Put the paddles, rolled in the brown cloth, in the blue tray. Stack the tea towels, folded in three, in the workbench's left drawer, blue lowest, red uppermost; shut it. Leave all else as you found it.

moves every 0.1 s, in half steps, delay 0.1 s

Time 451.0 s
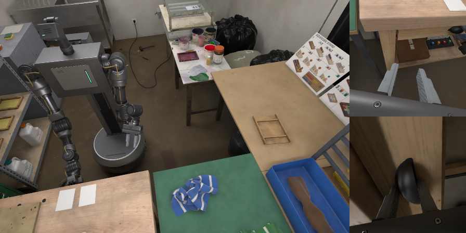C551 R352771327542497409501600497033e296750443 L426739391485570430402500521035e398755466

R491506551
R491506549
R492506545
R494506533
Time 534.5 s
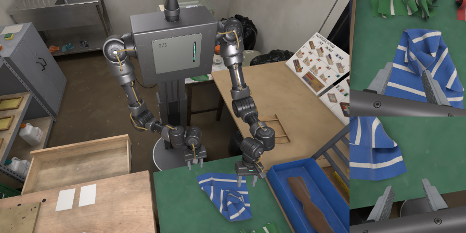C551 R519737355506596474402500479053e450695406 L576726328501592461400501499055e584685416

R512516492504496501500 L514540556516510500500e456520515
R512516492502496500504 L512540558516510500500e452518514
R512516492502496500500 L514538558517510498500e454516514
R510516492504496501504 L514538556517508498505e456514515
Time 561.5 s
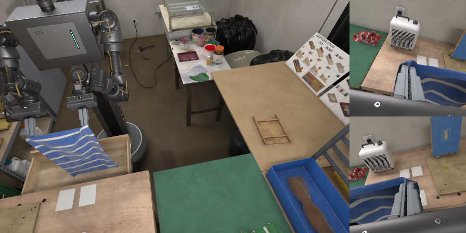C551 R347656354519548414402501479002e281679413 L400656365518548414402500480002e415683447

R494552480512502503500 L499552479512500503500e546492496
R494554480512502503500 L499554479512500503500e550490495
R494552482512502503500 L501552480512502501500e541488493
R494552482512504503500 L501554480512502501500e537486490
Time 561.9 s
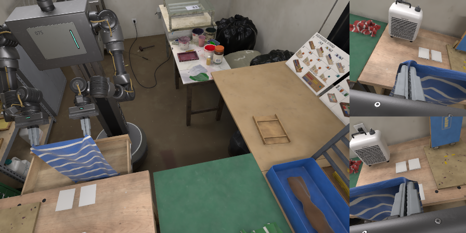C551 R346666351517554418402501480002e279680414 L399666361517554418402500480002e422682446

R492552482512504503500 L501552480512502503500e538482486
R492550482509502504500 L500550482510502502500e536480488
R494532488506502501500 L501530488506500501500e523486491
L503512497e507496497
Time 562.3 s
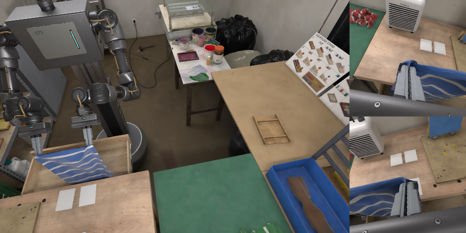C551 R345677347515561422402500481002e277681415 L399677357514561422402500482002e431678444

Le498500502
hold
hold
hold
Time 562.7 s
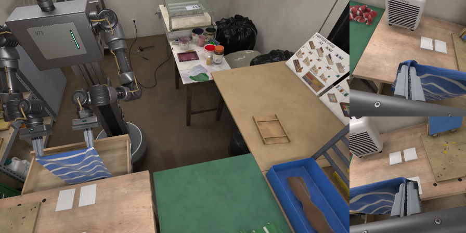C551 R345679346515562423402501481002e277681415 L399679356514562423402500482002e432677443

hold
hold
hold
hold
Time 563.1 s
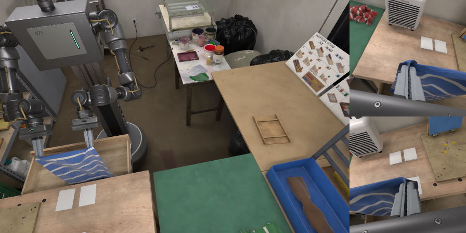C551 R345679346515562423402501481002e277681415 L399679356514562423402500482002e432677443

hold
hold
hold
hold
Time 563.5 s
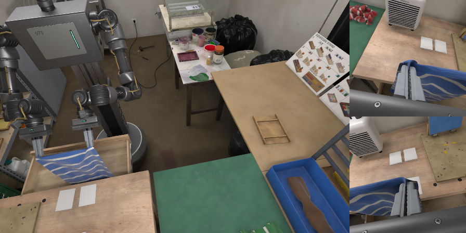C551 R345679346515562423402501481002e277681415 L399679356514562423402500482002e432677443

hold
hold
hold
hold
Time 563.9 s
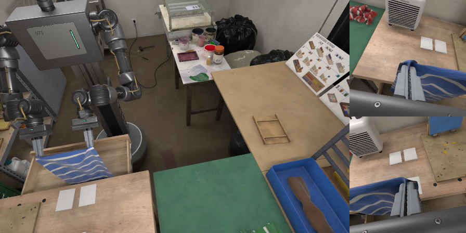C551 R345679346515562423402501481002e277681415 L399679356514562423402500482002e432677443

hold
hold
R494510509502502502500 L502510511502500498500
R491520521503502503500 L501520521504500499500
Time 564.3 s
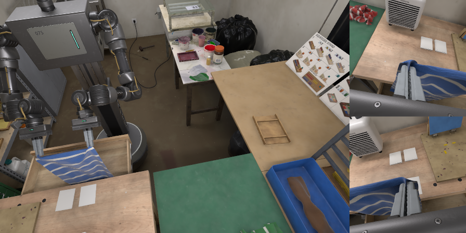C551 R345679346515562423402501481002e277681415 L399679356514562423402500482002e432677443

R489518532504502501500 L499518533
R489510540 L496510542502498500500
R488508544502502502500 L496508546
R486506544502502502500 L496506546502498498500
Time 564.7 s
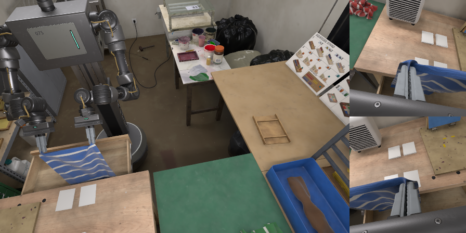C551 R344682355515564424402500481002e275685421 L397683365513564424402499483002e425685452

R488510542 L496508544
R488510542504502501500 L496510544502498498500
R488510542 L496510542502498498500
R488510544 L496510544504498499500e464522541
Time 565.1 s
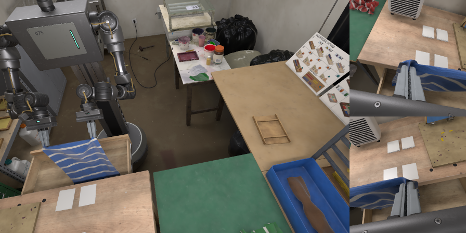C551 R342684363515565426402501481002e274688425 L396684373513565425401500483002e419690458

R488510542502502502500e493512523 L496510546e466520541
R486512542503502503500 L496512544502498500500
R490518537506502501500 L497518538504498499500
R491524529506502501500 L499524531506498499500
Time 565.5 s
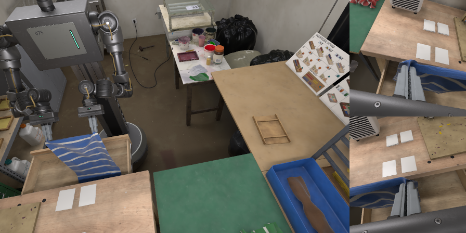C551 R340687372515567427402501481002e272691431 L394687382513566426402499483002e413695467

R492528527505502503500 L500528529508498500500
R490530526507502504500 L500528527508498500500
R490528526508502502500 L498528528506498499500
R492528527506502501500 L497526530506498499500
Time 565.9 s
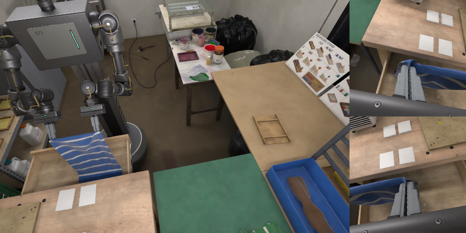C551 R339693378514570430402501481002e270693435 L393692388512570430402500482002e411697473

R492526527505502503500 L499528531508498502500
R492526527507502504500 L500528527508500502500
R491528529508502502500 L500528529506500499500
R492528527506502501500 L500528529506498499500
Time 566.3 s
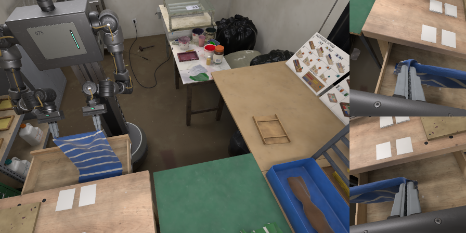C551 R338698384513574434402500481002e268694440 L392698394511574433402499483002e411699479

R490528526506502501500 L498528528506498499500
R490528526507502504500 L498528528508498500500
R491530529507502504500 L499528531508498500500e494504527
R491530529508502502500 L499530531508498500500e498504526
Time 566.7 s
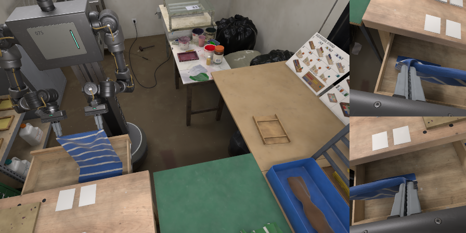C551 R337705390512577437402500481002e266695443 L391705400511577437402500482002e412700485

R489530528508500502500 L499530531508500500500e502504525
R491530529507500504500 L499530531506500499500e504504526
R491530529505502503500 L499530531506498499500e507504524
R491530529505502503500 L499532531508498500500e507502522
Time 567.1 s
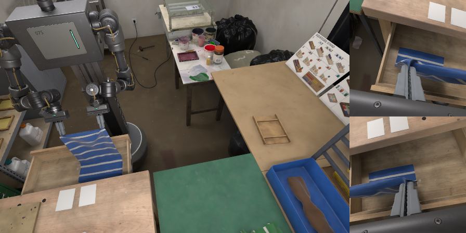C551 R336711396512580442402500481002e263696447 L390711406510580441402500482002e412701490

R489530528508502502500 L498530528508500500500
R490530524508502502500 L499528524508500500500
R496520499 L504518501
R500506471 L510508474
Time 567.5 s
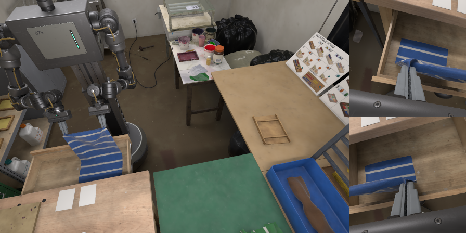C551 R335717402511583445402501481002e260696450 L389717412510583445402500483002e414701494

R504502456 L512502458
R506502454502502502500 L512502456
R504502456 L511504460
R503504462 L511504461502498500500
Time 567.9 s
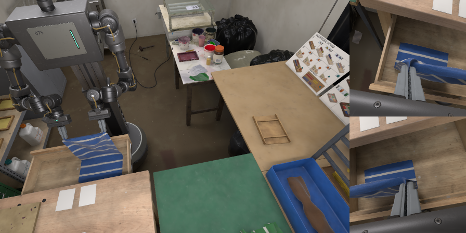C551 R337718393511584446402501481002e263696448 L390718403510583446402500482002e416700488

R503506462 L511506461
R504508458502502500500 L511508461
R504508458 L511506461502500498500
R505508460502500502500 L513508460
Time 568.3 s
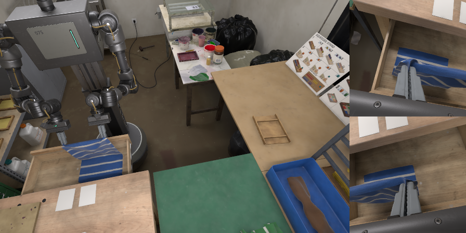C551 R338720384511584447402501481002e268696445 L392719394509584447402500482002e420697477

R503508460502500502500 L511510461502500498500
R504512458503502503500 L511512460502500498500
R504514458 L512514458504498501500
R504514456502502500500 L512514458504498501500
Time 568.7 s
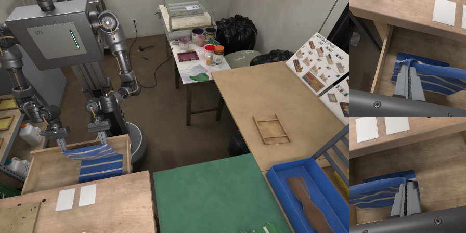C551 R340722376510585449402500481002e272696443 L393721386509585448402500482002e425694470

R502514455504500501500 L509514459504500499500
R503512462 L511514461
R501506476502502502500 L510508476
hold
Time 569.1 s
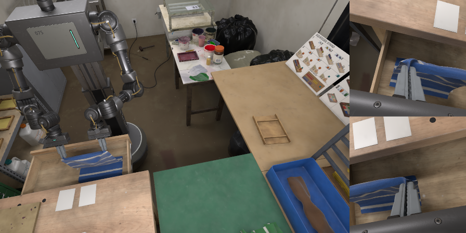C551 R341725368510586451402501481002e276694438 L395724377509586450402500482002e431689461

hold
hold
hold
hold
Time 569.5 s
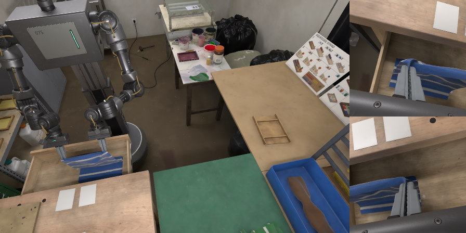C551 R341725368510587451402501481002e276694437 L395724377509586450402500482002e432688460

hold
hold
hold
hold
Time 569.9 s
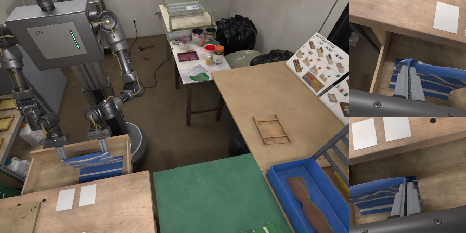C551 R341725367510587451402501481002e276694437 L395725377509586450402500482002e432688460

hold
hold
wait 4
R499514487502502500500 L507514489504500499500e510488482
R503528478506502501500 L512528476508502500500e520476468
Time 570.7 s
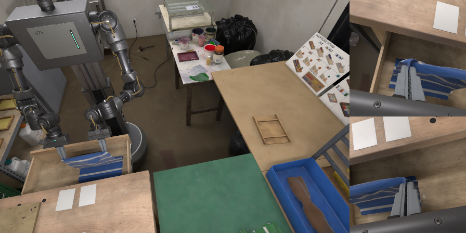C551 R341725367510587451402501481002e276694437 L395724377509586450402500482002e432688460

R504532472507502504500 L513534468508502500500e518474465
R504532472507504504500 L513534468508502502500
R504532472508504502500 L513532470508502502500
R504532474508504502500 L513530472508500500500
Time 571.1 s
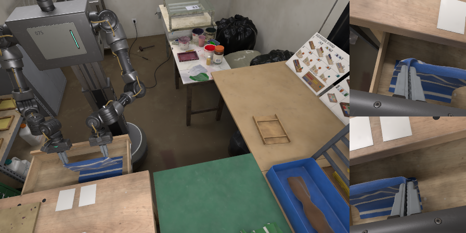C551 R343731362508589455402500482002e279692433 L397731371507589455401500484002e435683453

R504530474508504502500 L513530472506500499500
R504532474507504504500 L513530470506502499500
R504532472507504504500 L513532470508502500500
R502532474508502502500 L513532470508502500500
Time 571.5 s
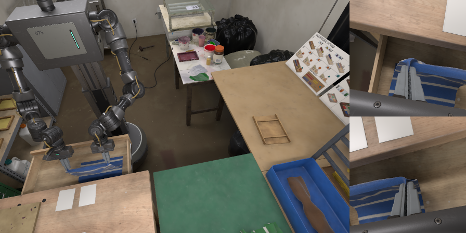C551 R345738357507592460401501484002e284690428 L398738365506591460401500485002e435679447

R501530478506502501500 L510532476506502499500
R500530482506502501500 L506530481506500499500
R498530481507502504500 L506528483508500500500
R498530481507500504500 L507530485508500500500
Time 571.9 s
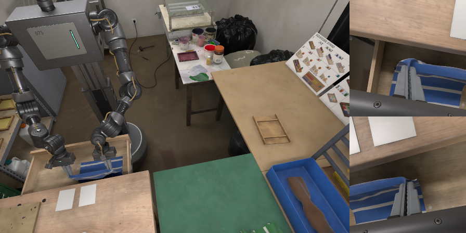C551 R346745352506594465401501485002e288687424 L400745359505594465401500486002e431675441

R498530481506500501500 L506530483506498499500
R497526485506502501500 L507528487506498499500
R495516503 L503516505
R493504523 L500506525
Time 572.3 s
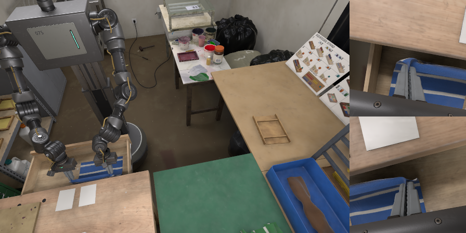C551 R346751348505595470401501485002e293684419 L400751356504595470401499486002e426671436

R490498535 L500500535
R490498537e481516520 L500498537
R490504533502500502500 L500502535
R491508531 L501508533502500498500e514512520
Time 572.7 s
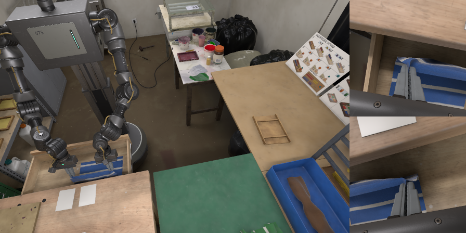C551 R345752354505595470401501486002e290687423 L399752362504595470401499486002e429675440

R491508529 L499510531e512510517
R490510533502502502500 L499508533502500498500
R490508533 L500508535
R490508533502500500500 L501508533502500498500
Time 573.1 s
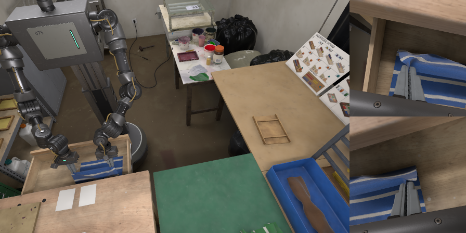C551 R344754362505596472401501485002e286690429 L398753370504596472401499486002e432679446

R491512531504500501500 L499512533504500499500
R491516529503502503500 L500516529
R492516527503502503500 L502516529504500499500
R491518529503500503500 L501516531504500499500
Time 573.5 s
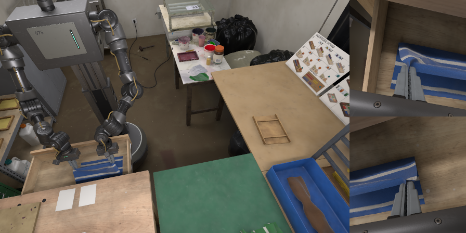C551 R343756368505596474401501485002e285692433 L397756376503596473401499486002e432682450

R493516529503500503500 L501516531504498499500
R491514529503502503500 L500516529
R494510517 L502510519502500498500
R495504505
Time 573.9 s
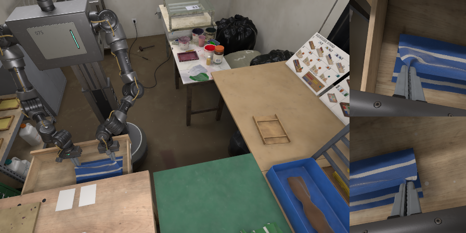C551 R342759374504597476401500485002e284694437 L396759382503597476401499486002e433684454

hold
hold
hold
hold
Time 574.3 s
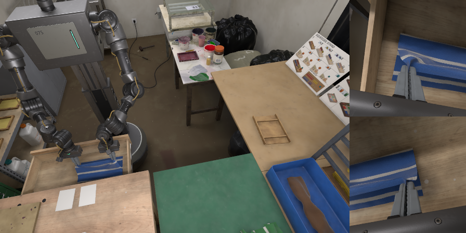C551 R342760374504597476401500485002e284694437 L397759382503597476401499486002e433684454

hold
hold
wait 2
R494514509504500501500 L504514511502500498500
R494526517506500501500 L502528519506500499500
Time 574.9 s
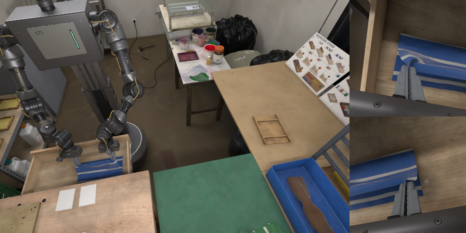C551 R342760375504597476401501485002e284694437 L396759382503597476401499486002e433685454

R493532521505502503500 L501534523506500499500
R491532521505502503500 L501532523507500497500
R493532521508500502500 L501532523509500498500
R493532523508500502500 L501532523508500500500
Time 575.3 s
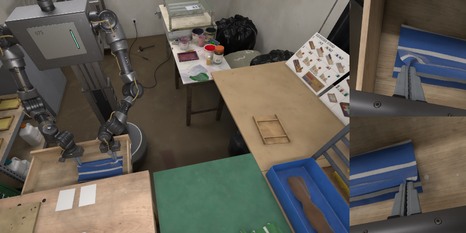C551 R342766379504598481401501485002e285695438 L396766387502598481401500486002e431686455

R493532523507502504500 L501532523506498499500
R493532523505502503500 L501532523506500499500
R492530519505500503500 L501530521506500499500
R492530519506500501500 L499530520506500499500
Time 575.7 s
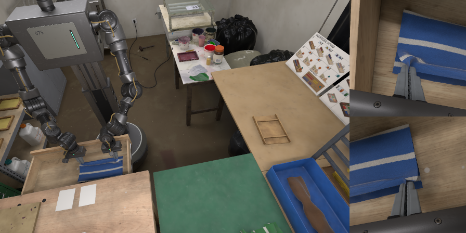C551 R341773384503599486401501485002e286695439 L395773392501599486401499486002e429686455

R494530519506502501500 L501532521506500499500
R494528517505502503500 L502528519504500499500
R494518509 L503518513
R495506503
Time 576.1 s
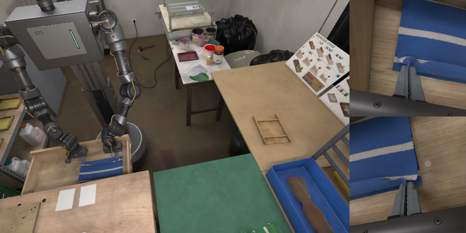C551 R341779388502600490401501486002e287695440 L395779395501599489401499486002e427687456

hold
hold
R494500507502500500500 L503500507502500498500
R493500513 L501500513504500499500e503498497
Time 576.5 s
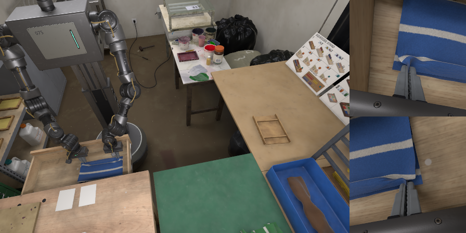C551 R341779388502600490401501486002e287695440 L395779396501599490401499486002e427687456

R494500515503500503500 L500500516504500499500
R494500515 L500498516504500499500
R494500515503502503500 L500500516504500499500
R494500515 L501500515504500499500
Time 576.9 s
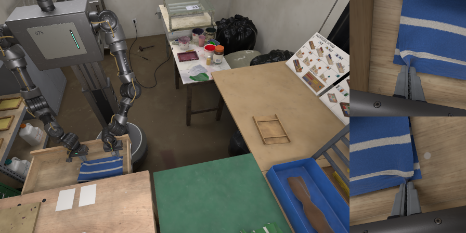C551 R340779392502600493401501486002e287696442 L394779399500600493401499486002e427688457

R496500509502500500500e498500498 L502500511
hold
hold
hold
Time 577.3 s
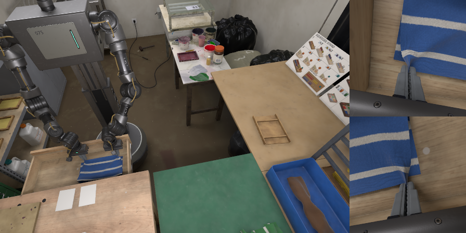C551 R340779393502600494401501485002e286696442 L394779401500600494401499486002e427688457

R496498499500500502510 L506500501500500498510
R494498499500500502518 L508498502500500498518
R492500500 L508498502
R496498499500500500512 L504498501500500500515
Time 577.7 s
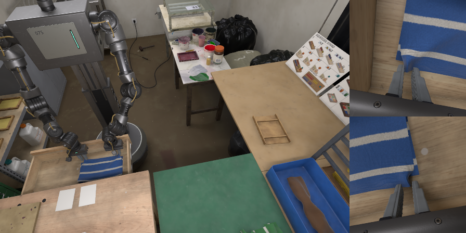C551 R339779393501600494401500485020e286696442 L395779401501600494401500486020e428688457

R496496499 L504498501
R494496499500500500510 L506496501500500500510
R494496501 L506496501
R494494501 L506494501
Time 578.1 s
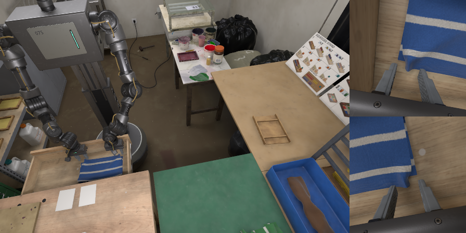C551 R338778392501600494401500485040e285696443 L396778401501600494401500486040e429688458

R498486500 L502486500
R500478500500500500503 L500478500500500500503
R500474500 L500474500
R500472500 L502472500
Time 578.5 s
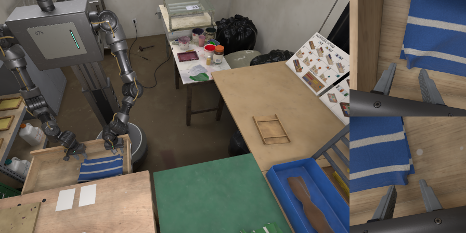C551 R337775392501600494401500486043e284697444 L396775401501600494401500486043e430688459

R500472500 L500474502
R498472500 L502470498498500500500
R489458485494500501500 L510456490492500498500
R480440471486498499503 L519440482486498497503
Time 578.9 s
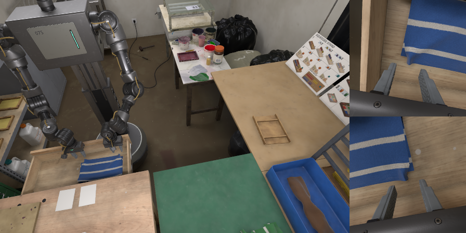C551 R337768392502600493401501485043e285698447 L397768401501600492401500486043e431689460

R477432466482498498500 L521434478484498496500
R477430466482498496500 L521430478482498496500
R477432466482498496500 L521432478482498498500e518498504
R477432464482498498500 L522430476482498498500e512496501
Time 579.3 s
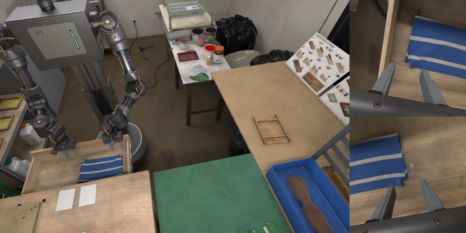C551 R332754385504598480401501484046e282699450 L401754396504598480401500484046e435689463

R477430464482498498500 L522430476482498496500e502498498
R479432466482498498500 L518434475484498496500e478510505
R482444473486498499500 L513442478486498499500e425534530
R483456478488500499500 L511456486490498498500e409538539
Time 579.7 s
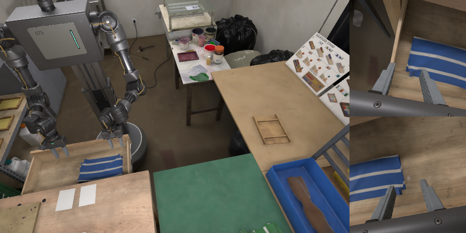C551 R327738377506594467402500482046e282699453 L406737390505594466401499483046e430692466

R486460480490500498500 L514462493491498496500e428524529
R489468485492500498500 L512470494e460512513
R497486493 L505488497496500499500e482504506
Le498502502
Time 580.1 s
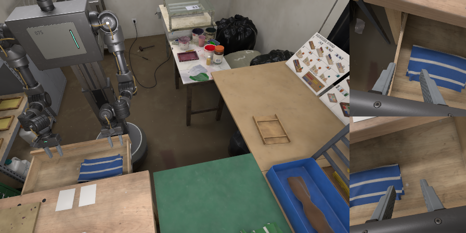C551 R324731374507592462402500482046e284699454 L408731389507592462402500482046e420695470

hold
hold
hold
hold
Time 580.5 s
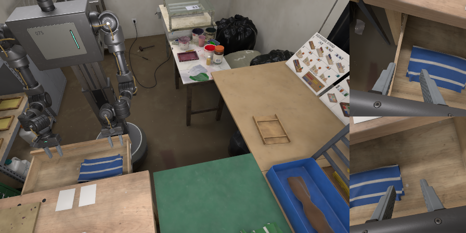C551 R325731373507592462402500482046e284700454 L408731389507592461402500482046e419695470

L498500502
hold
hold
hold
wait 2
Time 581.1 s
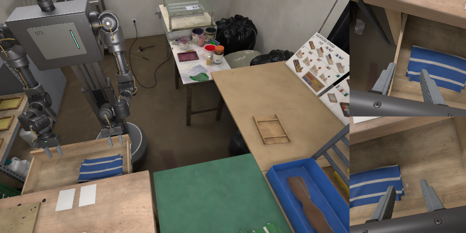C551 R325731374507592462402500482046e284700454 L408731389507592461402500482046e419695470

L498500500500498498500e499500506
L496500499e498502510
L494500499500498498500e499504514
L494498501501500496500e500504516
